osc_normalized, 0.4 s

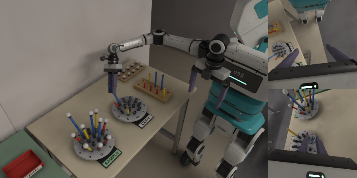R 516 -534 138, 41 42 -81, 11 -91 -41, 30. L 372 -29 356, 0 0 -100, 0 100 0, 128. Base. Camera 1049 285 988, -50 -57 -65, -75 66 0

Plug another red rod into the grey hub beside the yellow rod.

[0.041, -0.072, 0.172, 0.008, 0.011, 0.000, 0.52, 0.000, 0.000, 0.000, 0.000, 0.000, 0.000, -1.00, 0.000, 0.000, 0.000]
